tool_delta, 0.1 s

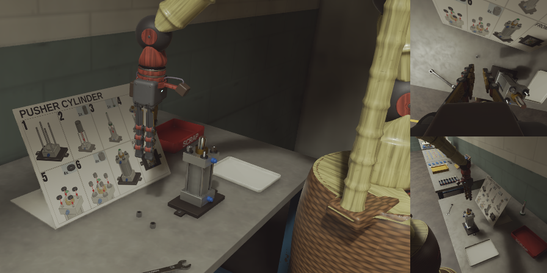R -101 449 1018, -1 100 0, 29 0 96, 22. Base. Camera 641, 3 37 93, 100 -9 0

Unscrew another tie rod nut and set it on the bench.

R478537466500499508500 B500500500
